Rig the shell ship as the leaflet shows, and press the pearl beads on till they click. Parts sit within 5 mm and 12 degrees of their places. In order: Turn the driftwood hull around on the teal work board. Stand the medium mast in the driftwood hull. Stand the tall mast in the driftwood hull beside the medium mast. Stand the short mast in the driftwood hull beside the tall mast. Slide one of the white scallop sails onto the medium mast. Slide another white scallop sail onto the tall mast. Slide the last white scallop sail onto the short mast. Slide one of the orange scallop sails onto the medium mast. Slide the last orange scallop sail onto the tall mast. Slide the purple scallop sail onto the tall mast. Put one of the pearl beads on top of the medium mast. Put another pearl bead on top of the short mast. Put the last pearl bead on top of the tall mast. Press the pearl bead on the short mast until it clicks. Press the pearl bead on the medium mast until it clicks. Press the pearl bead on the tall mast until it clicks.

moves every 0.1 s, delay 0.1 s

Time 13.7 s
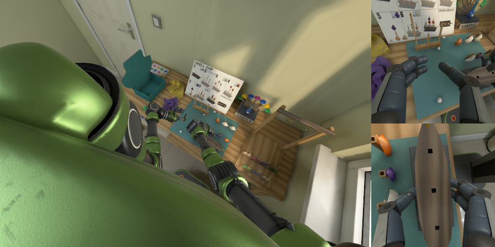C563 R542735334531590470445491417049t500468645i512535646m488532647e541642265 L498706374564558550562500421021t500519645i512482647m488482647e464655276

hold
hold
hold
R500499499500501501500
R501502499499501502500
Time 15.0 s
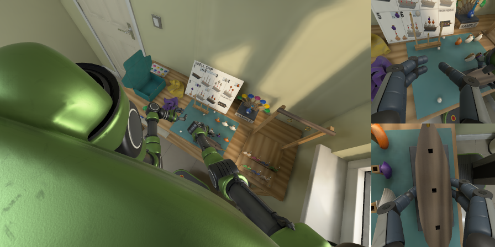C563 R543738335530591470447489416055t500465645i512539647m488535647e541641267 L498706374564558550562500421021t500519645i512482647m488482647e464655276

Ri500509500m500510500
Ri500504500
hold
hold
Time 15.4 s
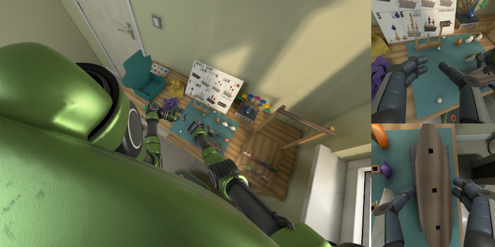C563 R543738335530591470447489416074t500455646i512546647m488545647e541640267 L498706374564558550562500421021t500519645i512482647m488482647e464655276

Ri500499500
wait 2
R500489499t500499500 L508495501502498498500
R500477499t500504500i500496500m500496500 L517490504505495496500
R501460499503500502500t500511500i500488500m500488500 L531484508509491493500
R504448499505500505500t500511500i500488500 L541479511512488490500
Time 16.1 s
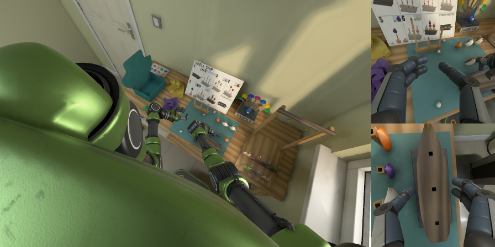C563 R543734335529591470447489416070t500456646i512544647m488543647e542642264 L502704376564554554564501424021t500519645i512482647m488482647e464655275

R514444503508500509500t500512500i500488500m500488500 L549475514515485488500
R526448509510500512500 L552473515516484487500
R539455516512501513500t500508498i500494499m500494499 L554472516517484486500
R548460522513501513500t500503500i500497500m500497500 L554473517516484486500
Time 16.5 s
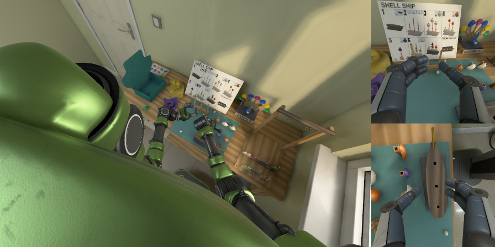C563 R547716338519596479448492415044t500469646i512531647m488531647e548649253 L518695382559535573577503436021t500519645i512482647m488482647e463655270

R552463525513501513500t500506499i500495499m500495499 L552474517516484487500
R553464525513500514500t500515496i500488497m500488497 L548476515514485488500
R553464524513500514500t500502500i500498500m500498500 L538481511512488491500
R553464524513500513500t500496501i500501501m500501501 L527487507508492493500
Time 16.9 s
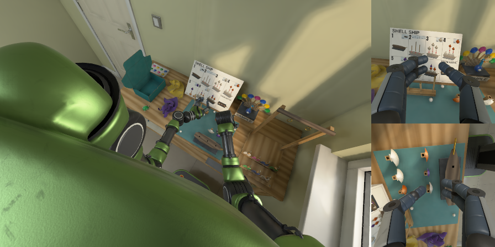C563 R564703347502600494448496415025t500480643i512522645m488522645e555651249 L535686389548513587588501452021t500520645i512482647m488482647e461655271

R553464524513501513500 L515492503505496496500
R552464524513501513500
R551465524513501513500
R547468522512500512500
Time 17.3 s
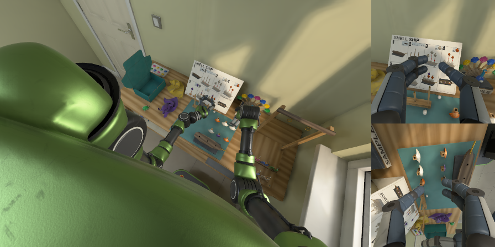C563 R582691356486599508448500415034t500474645i512525646m488525647e562649252 L540684390543506590590500457021t500520645i512482647m488482647e461655274

R538474518510500509500
R528481512507500507500
R515489506
hold
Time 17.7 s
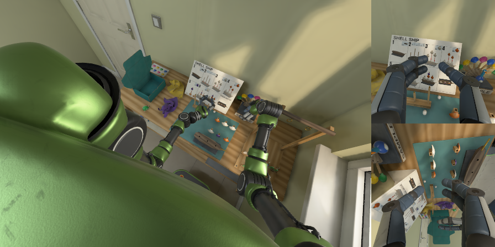C563 R594683363474595519448503415035t500473645i512525646m488525647e570646257 L540684390543506590590500457021t500520645i512482647m488482647e461655274

hold
R499499499
hold
hold
hold
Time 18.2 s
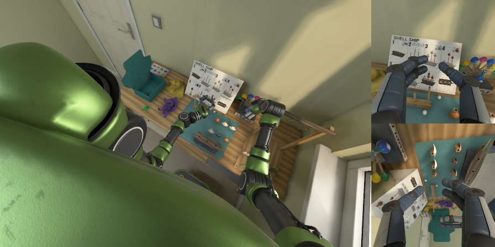C563 R595682363474595520448503415035t500473645i512525646m488525647e571646258 L540684390543505590590500456021t500520645i512482647m488482647e461655274

R500501499 L500501499
R500505499e500505500 L500505499e501506501
R500511499e500512500 L500511499e501513501
R499519498e500520500 L500519499e500521501
R500525499e500524500 L500525499e501525501
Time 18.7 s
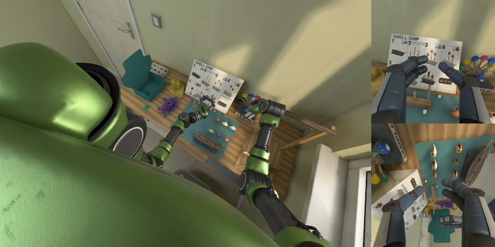C563 R595682363474595520448503415035t500473645i512525646m488525647e571645258 L540684390543506590590500457021t500520645i512482647m488482647e462654275

R500531499e500526500 L499531499e501526502
R500530499e500526500 L499530499e501526502
R499527499e500526500 L499527499e501526502
R499525499e500526500 L500525499e501526501
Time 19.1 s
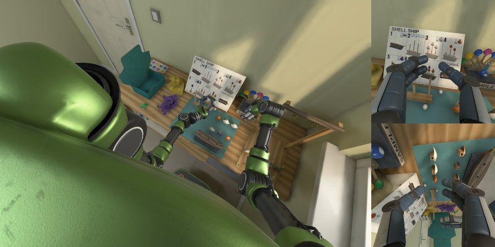C563 R595684363474595519448503415035t500473645i512525646m488525647e571645257 L540685390543505590590500456021t500520645i512482647m488482647e462654275

R499525499e500526500 L500525499e501526501
R500525499e500526500 L500525499e501526501
R500525499e501526501 L500525499e501526501
R500525499e501526501 L500525499e500526501
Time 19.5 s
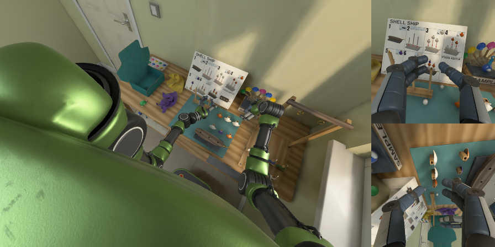C563 R595684363474595520448503415035t500473645i512525646m488525647e571645257 L540685390543505590590500456021t500520645i512482647m488482647e462654275

R500525499e501526501 L500525499e500526501
R500525499e500526500 L499525499e500526501
R500525499e500526500 L499525499e500526501
R500525499e500526500 L499525499e500526501
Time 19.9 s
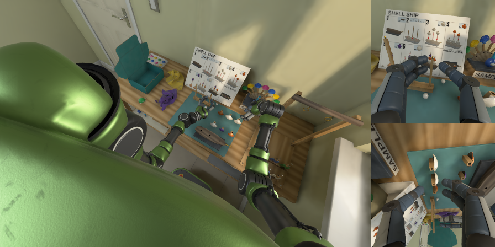C563 R595684363474595520448503415035t500473645i512525646m488525647e571645257 L540685390543505590590500456021t500520645i512482647m488482647e462654275

R500525499e500526501 L500525499e501526501
R500523499e500526501 L500523499e500526501
R499519499e501525502 L500519499e500526499
R499512499e501518501 L500512499e500519499
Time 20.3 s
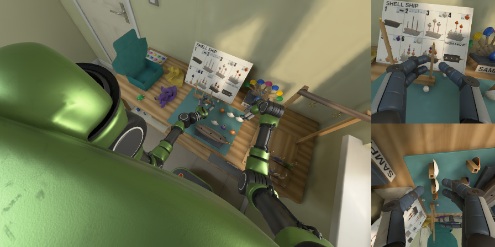C563 R595683363474595520448503415035t500473645i512525646m488525647e571645257 L540685390543505590590500456021t500520645i512482647m488482647e462654275

hold
hold
R500500499
hold
hold
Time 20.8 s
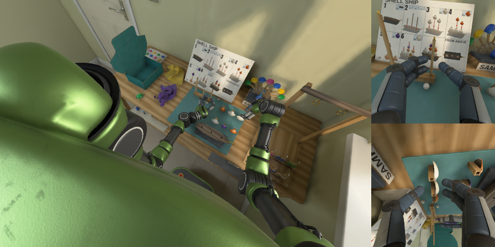C563 R595682363474595520448503415035t500473645i512525646m488525647e571646258 L540684390543505590590500457021t500520645i512482647m488482647e461655274

hold
L503500507t500498500i500501500m500501500
L506500514t500492497i500506498m500506498
L509500520t500496499i500503499m500503499
L509501521t500491497i500507498m500507498
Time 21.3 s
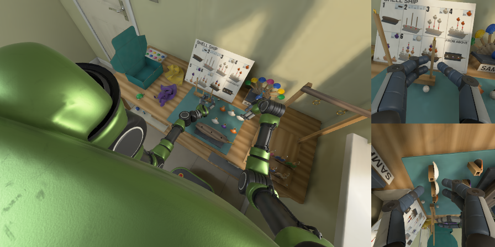C563 R595682363474595520448503415035t500473645i512525646m488525647e571646258 L541684394543505590590500456013t500515644i512485646m488485646e463655277

L508500519t500500501i500500501m500500501
L507500515t500504501i500498501m500498501
L504500509500499501500t500506502
hold
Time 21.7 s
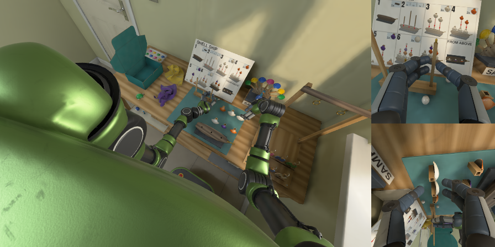C563 R595682363474595520448503415035t500473645i512525646m488525647e571646258 L544684400543505590590500456012t500515644i512485646m488485646e466655283

hold
hold
L500499498
L501499498500501499500t500496500i500503500m500503500
Li500504500m500504500
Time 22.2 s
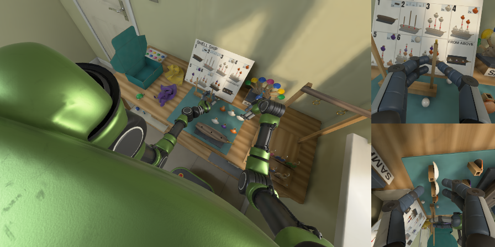C563 R595682363474595520448503415035t500473645i512525646m488525647e571646258 L544684401543506590590501457016t500517645i512484646m488484646e467655284

Lt500495500
Lt500495500i500504500m500504500
Lt500496500i500504500m500504500
Lt500495500i500504500m500504500
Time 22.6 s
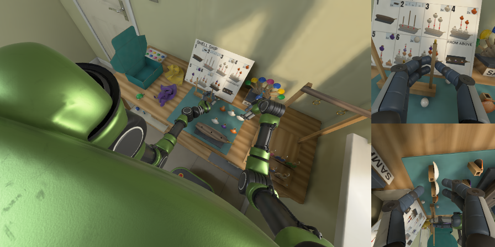C563 R595682363474595520448503415035t500473645i512525646m488525647e571646258 L544684400543505590590500456006t500511645i512489646m488489646e467655284

Lt500499500i500501500m500501500
Lt500492497i500505498m500505498
Lt500486492i500511495m500510495
Lt500482489i500514493m500514493
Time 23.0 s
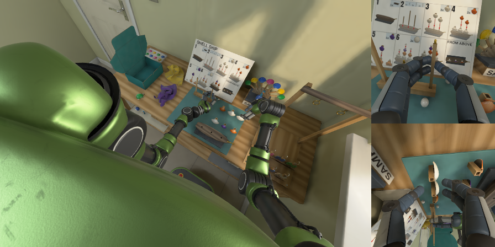C563 R595682363474595520448503415035t500473645i512525646m488525647e571646258 L544684400543505590590500456003t500510646i512490647m488490647e467655284

Lt500483491
Li500515494m500515494
hold
hold
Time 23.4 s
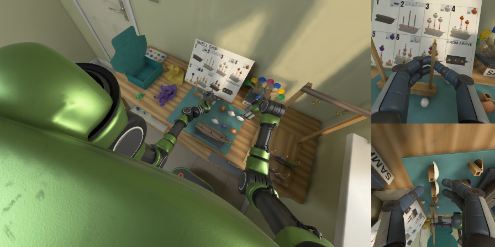C563 R595682363474595520448503415035t500473645i512525646m488525647e571646258 L544684400543505590590500456001t500508644i512490646m488490646e467655284

L500490499
L500482498
L500474495
L501474490501500501500
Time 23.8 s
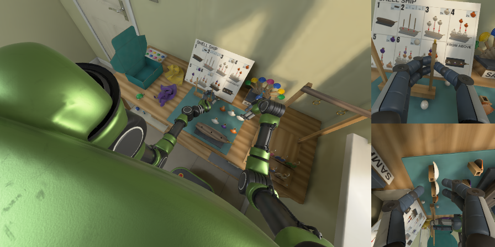C563 R595682363474595519448503415035t500473645i512525646m488525647e571646258 L544681400543505590590500457001t500509644i512490646m488490646e466655284

L505477475500500502500
L508481459500499503500
L510484445499499504500
L511484439500500504500
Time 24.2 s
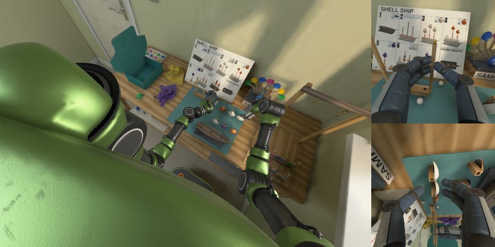C563 R595682363474595519448503415035t500473645i512525646m488525647e571646257 L546673391543507590590502457001t500509644i512490646m488490646e463655277

L511485436500500504500
L512486437499500504500
L511487440499500504500
L510488445499500504500
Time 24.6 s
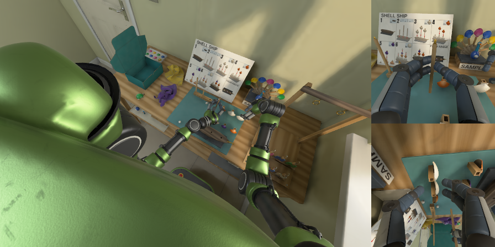C563 R595682363474595519448503415035t500473645i512525646m488525647e571646258 L551669370542511590590506458001t500509644i512490646m488490646e453654266

L509491450500500504500
L508494456500500503500
L507496460500500502500
L507497462500500502500
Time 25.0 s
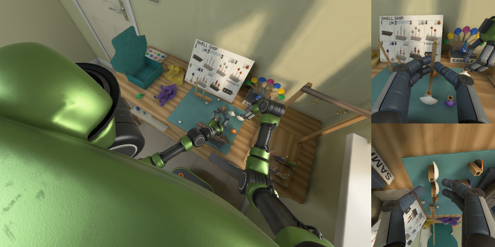C563 R595682364474595520448503415035t500473645i512525646m488525647e571646258 L554666353541513590590510458001t500509644i512490646m488490646e443652265

L507499461499500503500
L507500459
L507501459499499502500
L507502457500499503500
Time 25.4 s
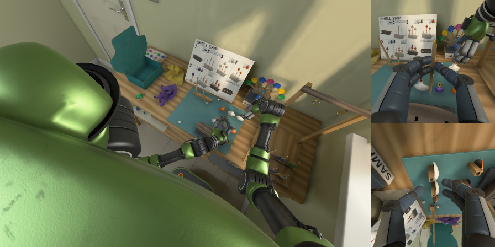C563 R595682364474595520448503415035t500473645i512525646m488525647e571646258 L557666340541515590590513457001t500509644i512490646m488490646e438651268

L507503455500499503500
L506506464t500484493i500515493m500515493
L504509477
L501509490
